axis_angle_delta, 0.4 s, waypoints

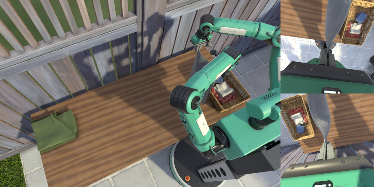R 587 2 1338, -7 0 -100, 6 100 0, 3. L 366 17 1340, -3 0 -100, -5 -100 0, 3. Base. Camera 46 667 2326, 39 -19 -90, -43 -90 1

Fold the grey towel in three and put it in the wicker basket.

right position: 0.0 0.0 0.0; rotation: 0.11 0.06 0.99 0.1; gripper: 0.0
left position: 0.0 0.0 0.0; rotation: 0.11 -0.05 0.99 0.1; gripper: 0.1
base: 0.0 0.0 0.0
